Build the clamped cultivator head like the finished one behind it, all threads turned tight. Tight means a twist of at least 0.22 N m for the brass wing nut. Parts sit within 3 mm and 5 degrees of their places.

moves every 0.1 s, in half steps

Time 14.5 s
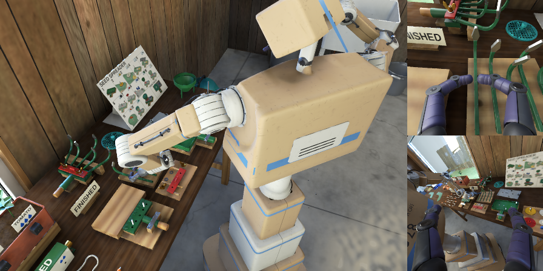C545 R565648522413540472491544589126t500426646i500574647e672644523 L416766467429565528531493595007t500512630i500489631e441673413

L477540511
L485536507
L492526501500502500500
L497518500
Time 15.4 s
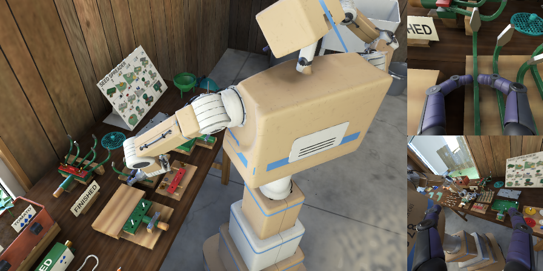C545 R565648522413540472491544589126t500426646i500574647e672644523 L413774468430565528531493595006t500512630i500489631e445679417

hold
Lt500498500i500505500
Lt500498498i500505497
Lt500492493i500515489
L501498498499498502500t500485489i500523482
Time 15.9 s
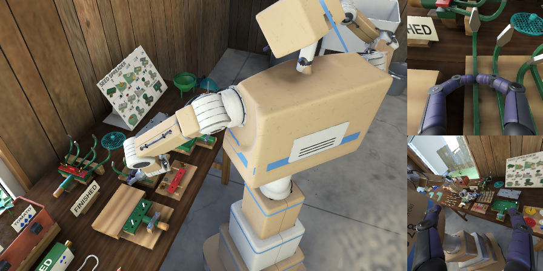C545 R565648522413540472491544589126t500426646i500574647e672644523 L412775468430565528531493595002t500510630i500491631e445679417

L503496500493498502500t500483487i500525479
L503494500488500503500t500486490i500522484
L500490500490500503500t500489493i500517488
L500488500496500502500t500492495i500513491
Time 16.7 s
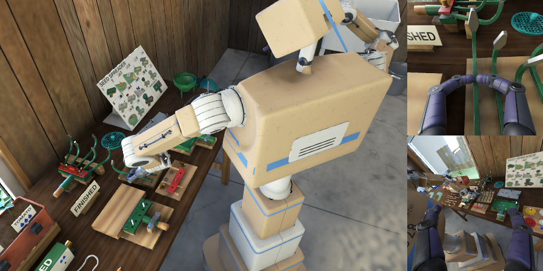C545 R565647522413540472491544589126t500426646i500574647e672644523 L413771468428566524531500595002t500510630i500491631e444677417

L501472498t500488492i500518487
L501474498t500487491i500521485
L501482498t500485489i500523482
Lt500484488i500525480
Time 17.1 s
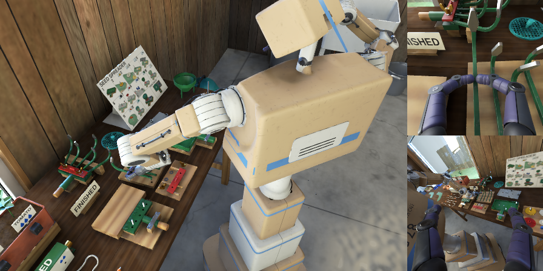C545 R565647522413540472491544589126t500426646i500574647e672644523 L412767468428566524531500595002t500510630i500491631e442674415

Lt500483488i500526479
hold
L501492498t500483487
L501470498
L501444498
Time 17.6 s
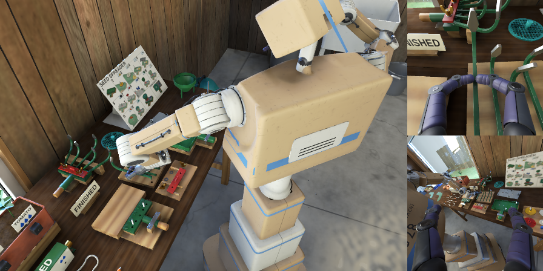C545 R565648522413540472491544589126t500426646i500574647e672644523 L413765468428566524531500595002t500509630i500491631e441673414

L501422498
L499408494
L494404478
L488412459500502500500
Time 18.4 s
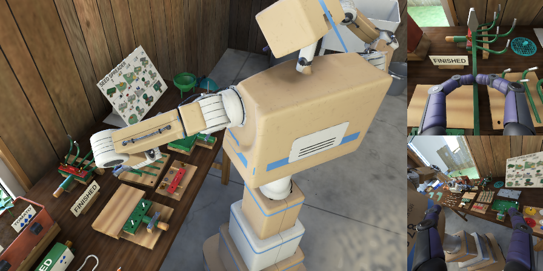C545 R565647522413540472491544589126t500426646i500574647e672644522 L407740450430566527535499594002t500509630i500491631e432650394

L468496398500506500500
L472496406500506500500
L476496421502506501500
L479496433502504501500
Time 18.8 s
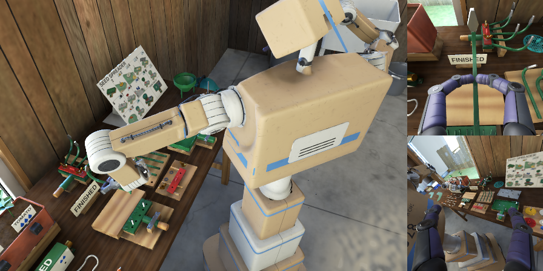C545 R565647522413540472491544589126t500426646i500574647e672644523 L400740431431566530539498592002t500509630i500491631e434643385

L491496461
L499496484
L502496497500500500500
hold
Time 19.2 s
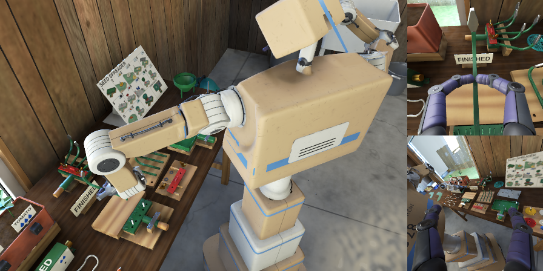C545 R565648522413540472491544589126t500426646i500574647e672644523 L399740426432566531540498592002t500509630i500491631e434641384

L503496500
hold
hold
hold
L504496501
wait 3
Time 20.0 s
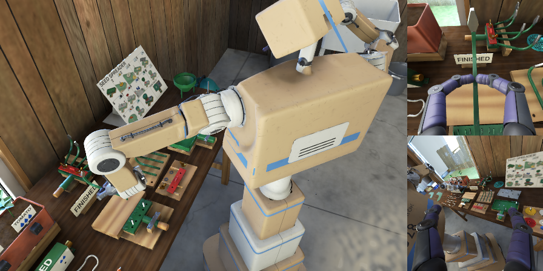C545 R565647522413540472491544589126t500426646i500574647e672644523 L399740427432566531540498592002t500509630i500491631e434641384

B497497500
B490490500
B481481499
B476476499
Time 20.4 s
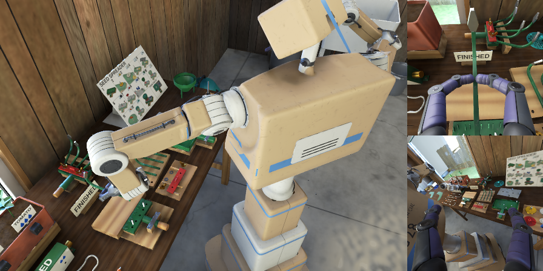C545 R569648520413541472491544589126t500426646i500574647e678644520 L403740425432566531540498592002t500509630i500491631e439641382

B478479500
B486487500
hold
hold
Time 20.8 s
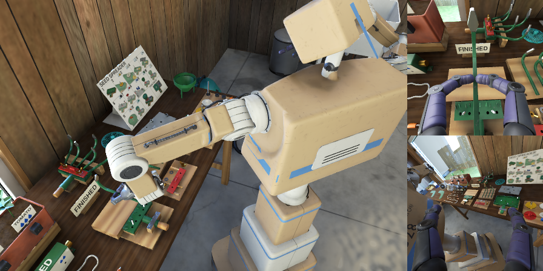C545 R580647515413540472491543590126t500426646i500574647e685644517 L413739421431566531540498592002t500509630i500491631e447641378

hold
hold
hold
L509494494500500500500
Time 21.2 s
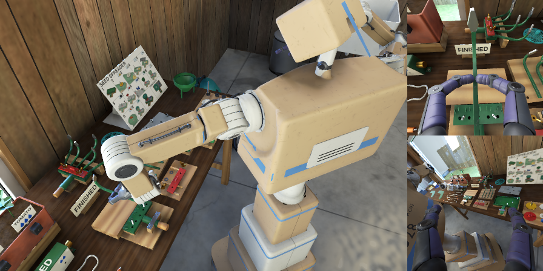C545 R577647516413540472491544590126t500426646i500574647e685644517 L411740421432566531540498592002t500509630i500491631e447641378

L504496498t500484488i500527478
hold
hold
hold
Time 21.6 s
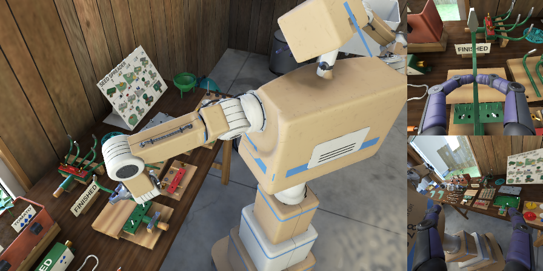C545 R578648516413540472491544589126t500426646i500574647e685644517 L412740422432566531540498592002t500509630i500491631e447641378

L504522498
L505548496
L504566498
L501566498
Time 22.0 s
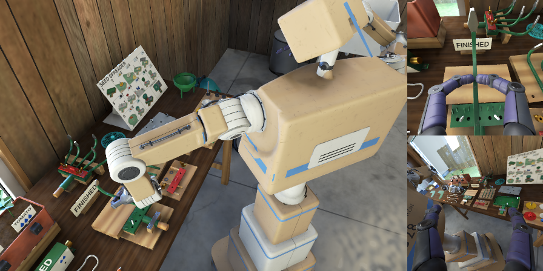C545 R578647516413540472491544590126t500426646i500574647e685644517 L412749421432566531540498592002t500509630i500491631e447649382

L503558500
L505542496
L505522496
hold
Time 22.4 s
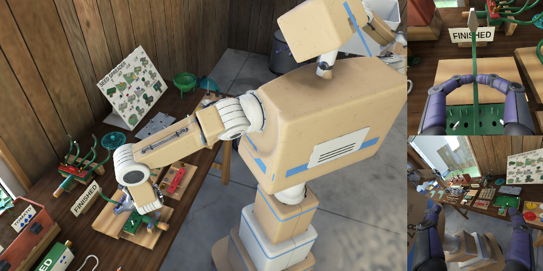C545 R578647516413540472491544590126t500426646i500574647e685644517 L412759421432566531540498592002t500509630i500491631e448657386

hold
hold
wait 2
L494506505
L487514511
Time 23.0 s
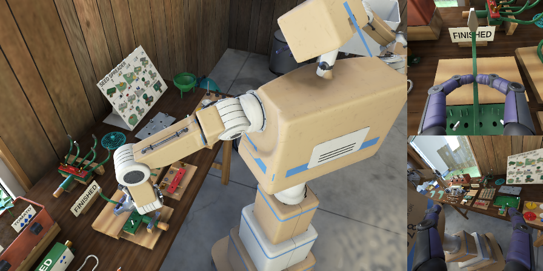C545 R578647516413540472491544590126t500426646i500574647e685644517 L411759421432566531540498592002t500509630i500491631e448658386

L485520514499500502500
L486518512
L487514511500500503500
L491508506
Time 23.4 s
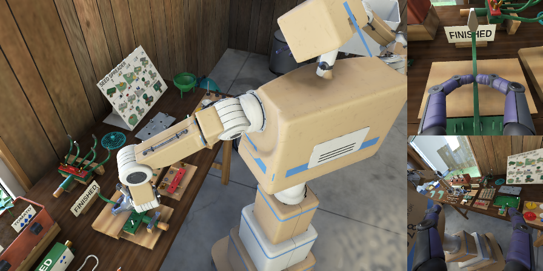C545 R578648516413540472491544590126t500426646i500574647e685644517 L408764424431566531540499592002t500509630i500491631e449662389

L498504503
L502502501
L503502500
L501502498
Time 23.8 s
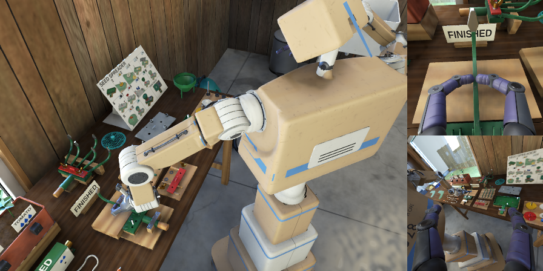C545 R578647516413540472491544590126t500426646i500574647e685644517 L407765425431565531540499592002t500509630i500491631e450663390

L502500497
L502500497
L504500498
L506502499
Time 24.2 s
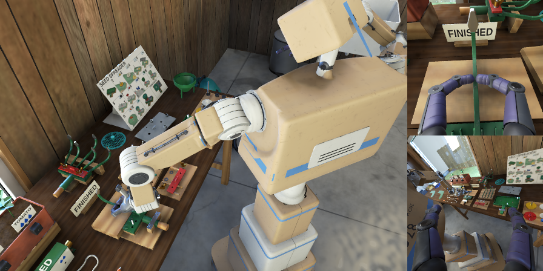C545 R578647516413540472491544590126t500426646i500574647e685644517 L407766425431565531540499592002t500509630i500491631e450664390

L504502501
L502502501
L500500500
L501500498
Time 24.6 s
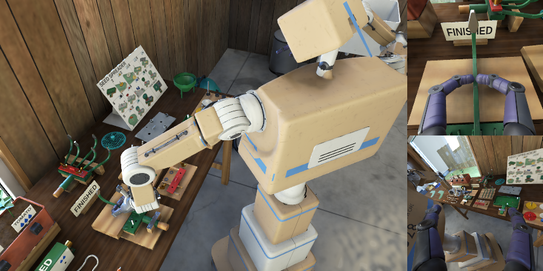C545 R578647516413540472491544590126t500426646i500574647e685644517 L407767425431565531540499592002t500509630i500491631e450665391

L501502498
L504502498
hold
hold
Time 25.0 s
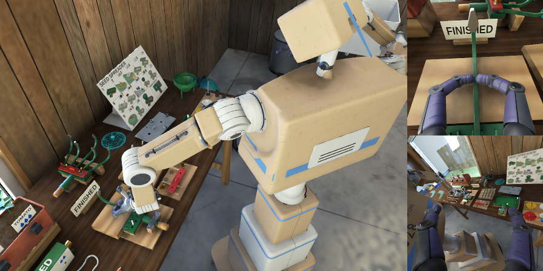C545 R578647516413540472491544590126t500426646i500574647e685644517 L407768425431565531540499592002t500509631i500491631e451666391

hold
hold
hold
L502496497
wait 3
Lt500491494i500515490
Lt500500499i500501500
Lt500502500i500498500
Lt500502500
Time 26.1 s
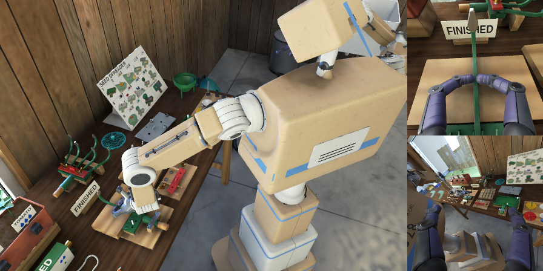C545 R578647516413540472491544590126t500426646i500574647e685644517 L407768425431565531540499592004t500511630i500490631e451666391

Lt500502500
Lt500501500i500498500
Li500499500
Lt500499500
Li500501499
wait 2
L508472496t500502500i500499500
L518446493
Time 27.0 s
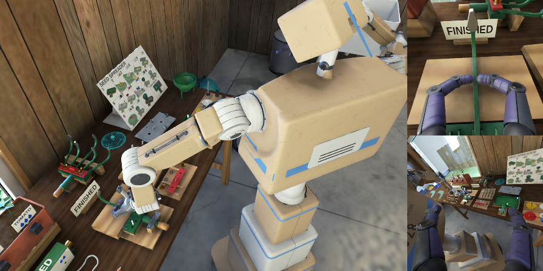C545 R578648516413540472491544590126t500426646i500574647e685644517 L407767424431565531540499592005t500511630i500489631e450665390

L528424488
L532416486
L526404494500500500500
L515404511501498498500
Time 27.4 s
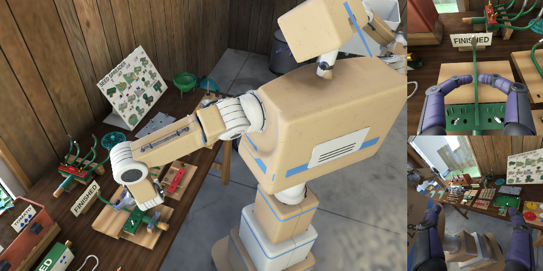C545 R578647516413540472491544590126t500426646i500574647e685644517 L413750423431566530539499592008t500513631i500488631e447651383

L515426548500498493500
L521454580499498487500
L526478600497496483500
L526490600497496483500
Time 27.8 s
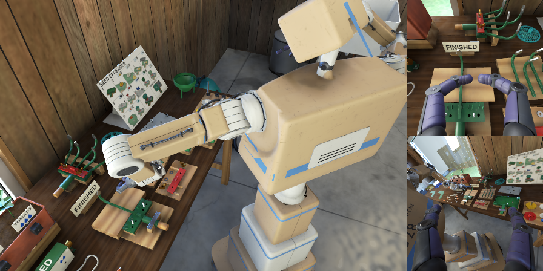C545 R578648516413540472491544590126t500426646i500574647e685644517 L417740437436571529537496593008t500513631i500488631e446643382

L526494603497496483500
L526496600496496482500
L525498598496494482500e493534591
L527504596496494482500
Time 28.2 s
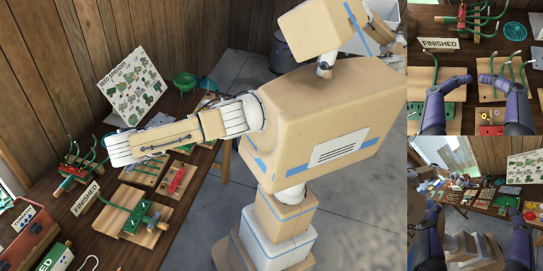C545 R578647516413540472491544590126t500426646i500574647e685644517 L422740458444578526534493594008t500513631i500488631e444649396

L523526584495496486500
L521554567495496489500
L512568541498498493500
L507570520
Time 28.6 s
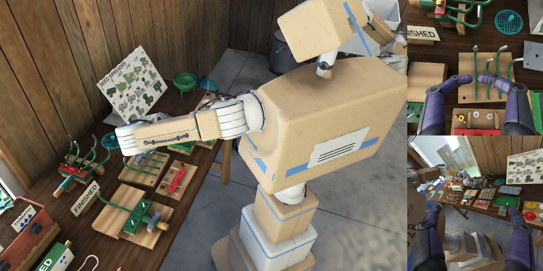C545 R578648516413540472491544590126t500426646i500574647e685645517 L425750474450583522530493595008t500513631i500488631e446658412

L504558505
L503544500
L501524498
L501508498
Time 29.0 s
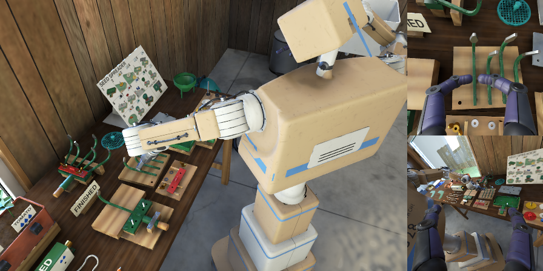C545 R578647516413540472491544590126t500426646i500574647e685645517 L426760475450584522531493595008t500513631i500488631e449663416

hold
hold
L493510500
L485528504
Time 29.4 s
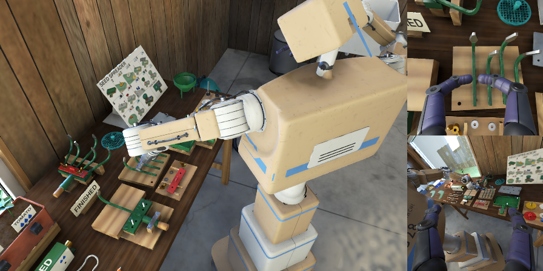C545 R578647516413540472491544590126t500426646i500574647e685645517 L425761475450584522531493595008t500513631i500488631e449664416

L478540506
L478544506500502500500
L483540503
L490534500
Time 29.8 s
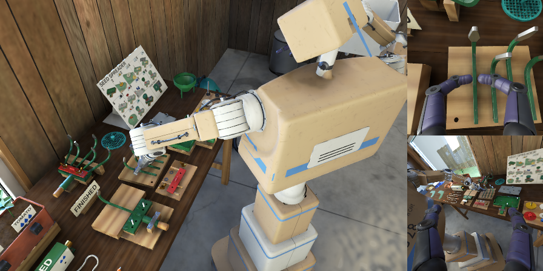C545 R578648516413540472491544589126t500426646i500574647e685645517 L421770476450584522531493595008t500513631i500488631e453669420

L494526501
L497516500
L498506499
L501500498
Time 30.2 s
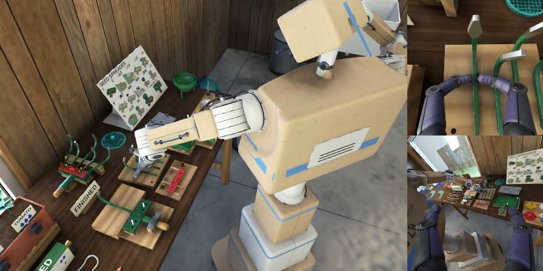C545 R578647516413540472491544590126t500426646i500574647e685645517 L420775477450584523531493595008t500513631i500488631e455672423

hold
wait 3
L500496497
hold
hold
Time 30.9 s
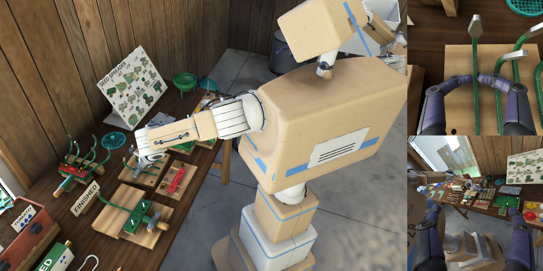C545 R578648516413540472491544590126t500426646i500574647e685645517 L419775477450584523532493595008t500513631i500488631e455672423

hold
L503498500t500494500i500505500
L503500500502500501500
Li500506500
L501498498t500498498i500505497
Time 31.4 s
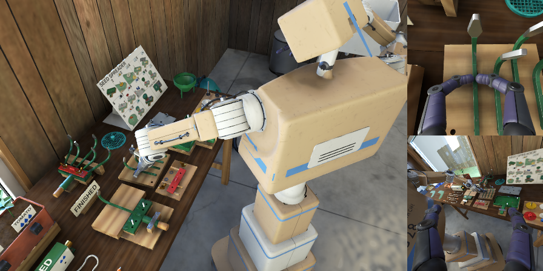C545 R578647516413540472491544590126t500426646i500574647e685645517 L420775477450583523531493595002t500509631i500490632e455672423

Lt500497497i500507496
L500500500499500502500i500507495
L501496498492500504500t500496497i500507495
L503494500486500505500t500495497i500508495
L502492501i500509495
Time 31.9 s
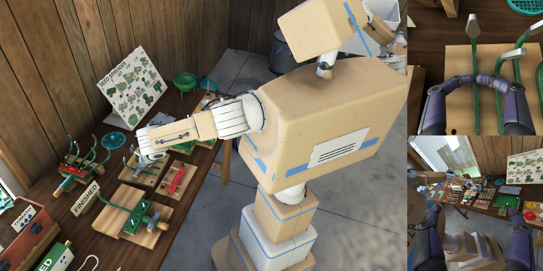C545 R578648516413540472491544590126t500426646i500574647e685645517 L419775477448583519532498595002t500510630i500491631e456673425

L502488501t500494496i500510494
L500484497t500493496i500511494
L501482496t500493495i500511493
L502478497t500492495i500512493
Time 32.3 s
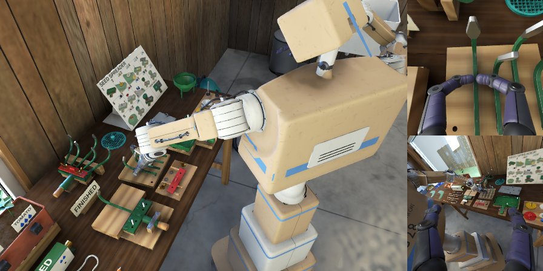C545 R578647516413540472491544590126t500426646i500574647e685645517 L419773477448583518532499595002t500510631i500491631e456671425

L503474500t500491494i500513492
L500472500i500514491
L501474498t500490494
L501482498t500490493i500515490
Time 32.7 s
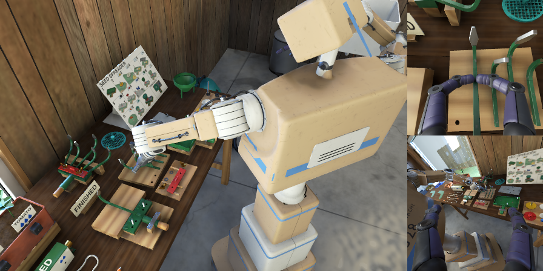C545 R578648516413540472491544589126t500426646i500574647e685645517 L419768477448583518532499595002t500510631i500491631e453668423

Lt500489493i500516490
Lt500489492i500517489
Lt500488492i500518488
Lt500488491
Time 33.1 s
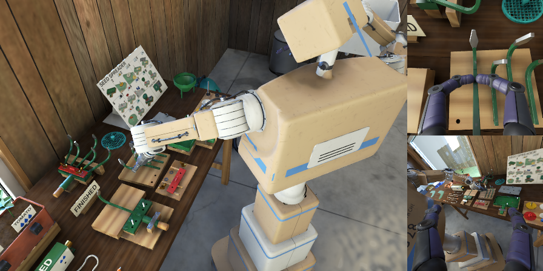C545 R578648516413540472491544589126t500426646i500574647e685645517 L419767477448583518532499595002t500509631i500491631e453668423

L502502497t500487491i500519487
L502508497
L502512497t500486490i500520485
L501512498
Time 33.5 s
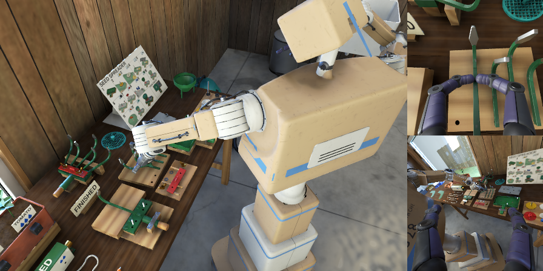C545 R578647516413540472491544590126t500426646i500574647e685645517 L419769477448583518532499595002t500509631i500491631e454669423

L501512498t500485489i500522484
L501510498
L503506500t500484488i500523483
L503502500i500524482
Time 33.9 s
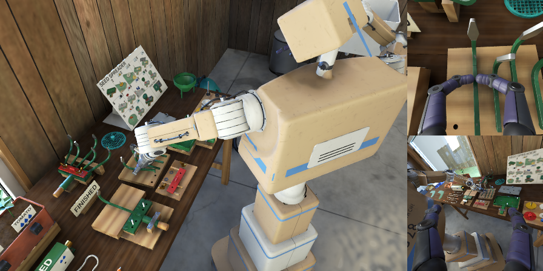C545 R578648516413540472491544590126t500426646i500574647e685645517 L419772477448583518532500595002t500509631i500491631e455671425

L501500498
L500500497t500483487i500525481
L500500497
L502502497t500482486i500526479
